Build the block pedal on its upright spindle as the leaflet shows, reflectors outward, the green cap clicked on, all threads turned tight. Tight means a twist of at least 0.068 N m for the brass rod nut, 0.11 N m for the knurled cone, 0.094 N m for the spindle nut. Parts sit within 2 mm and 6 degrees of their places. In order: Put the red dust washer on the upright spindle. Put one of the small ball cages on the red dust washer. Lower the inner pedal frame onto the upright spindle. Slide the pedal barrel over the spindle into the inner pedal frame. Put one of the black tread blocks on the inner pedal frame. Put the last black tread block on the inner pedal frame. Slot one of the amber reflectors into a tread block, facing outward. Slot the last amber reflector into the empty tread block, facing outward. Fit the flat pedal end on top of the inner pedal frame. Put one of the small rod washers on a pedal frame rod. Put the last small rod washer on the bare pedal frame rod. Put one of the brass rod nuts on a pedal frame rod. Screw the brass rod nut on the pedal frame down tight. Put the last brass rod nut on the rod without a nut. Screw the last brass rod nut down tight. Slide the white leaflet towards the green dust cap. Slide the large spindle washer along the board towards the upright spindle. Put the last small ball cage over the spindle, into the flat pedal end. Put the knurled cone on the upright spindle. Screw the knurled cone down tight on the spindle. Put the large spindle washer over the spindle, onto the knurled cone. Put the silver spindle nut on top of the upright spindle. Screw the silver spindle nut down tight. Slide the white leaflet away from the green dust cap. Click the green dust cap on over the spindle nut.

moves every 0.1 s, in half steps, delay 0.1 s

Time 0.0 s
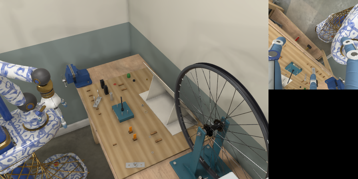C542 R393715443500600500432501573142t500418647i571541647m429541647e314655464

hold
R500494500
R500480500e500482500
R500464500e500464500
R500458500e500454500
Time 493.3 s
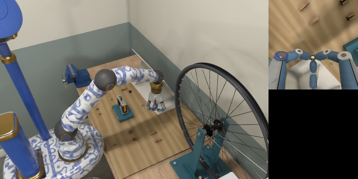C542 R517755492501600500423500564015t500484632i513507632m487508632e459660444

R399478546499494502500
R399478546499494502500
R401478547501494503500i497497498
R401478547501494503500
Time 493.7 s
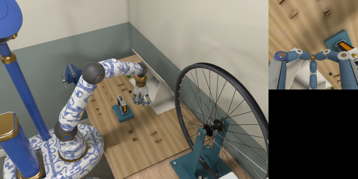C542 R496751501501600500420501560015t500484632i513507632m487508632e447652446

R404478545499494502500
R413480540499494502500
R425484535
R444488525
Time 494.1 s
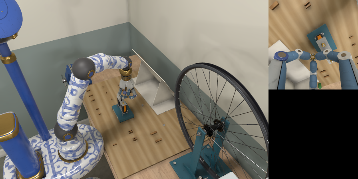C542 R474746511501600500417501556015t500484632i513507632m487508632e436647448

R464492517
R482496509
hold
R500500500
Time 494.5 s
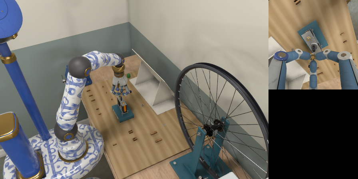C542 R467744514500600500417500556015t500484632i513507632m487508632e434647448

R500500500500498500500
hold
R499504497
R498508495
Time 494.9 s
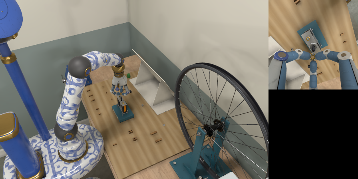C542 R466745514500600500417500556015t500484632i513507632m487508632e434647448

R498510495
R497508494
R497508494501500498500t500503497m503497498
R499508497
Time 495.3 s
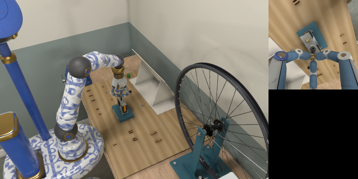C542 R466747513500600500417500556015t500484632i513507632m487508632e434646448

R501506498
R500506500
R500506500
hold
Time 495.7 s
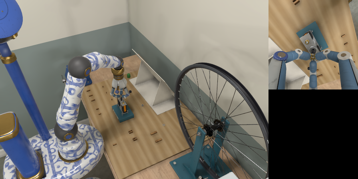C542 R466748513501600500417501556015t500483632i513507632m487507632e434647448

R500504500
R498504499
R500504500
R500504500
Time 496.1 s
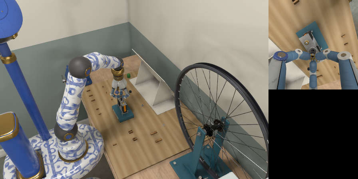C542 R466749513501600500417501556015t500483632i513507632m487507632e434647449

R500506500
R500508500
R500510500i498497498
R500510500
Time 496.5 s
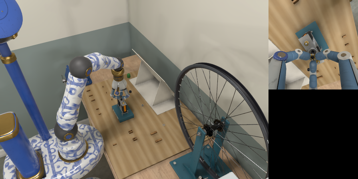C542 R466751513501600500417501556015t500484632i513507632m487507632e435647449

R500510500
R500510500
R501512498
R501512498
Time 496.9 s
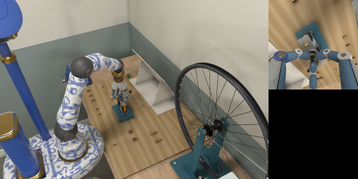C542 R466753513501600500417501556015t500483632i513507632m487507632e436648450

R500512500
R498510499
hold
R500498500
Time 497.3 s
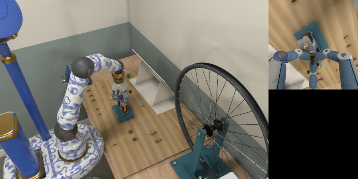C542 R466755513501600500417501556015t500483632i513506632m487507632e437648450

hold
hold
hold
hold
hold
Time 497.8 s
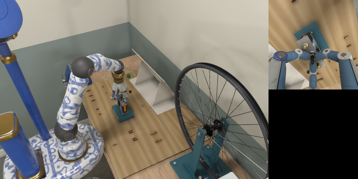C542 R466755513501600500417501556015t500483632i513506632m487507632e437648450

hold
Rt500502499i498499499m501499499
Rt500501500i499500500m501500500
Rt500499500i501500500m499500500
Rt500498500i502501500m498501500
Rt500497500i503501500m497501500
Rt500493500i507505500m493504500
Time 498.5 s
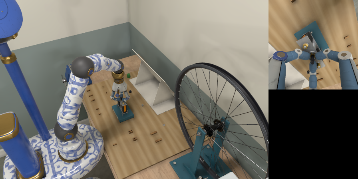C542 R466755513501600500417501556017t500482632i514507632m486507632e437648450

Rt500495501
Rt500496501
Ri502502501m498502501
hold
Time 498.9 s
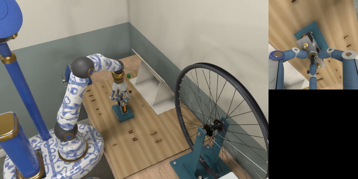C542 R466755513501600500417501556031t500476633i521511632m480511632e437648450

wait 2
R500492500
R501472503
R505464521
R512476554
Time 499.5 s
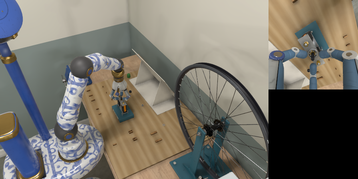C542 R466751513501600500417501556032t500476633i521512633m479512633e436648450

R521498585
R524516601
R523526602
R522530604
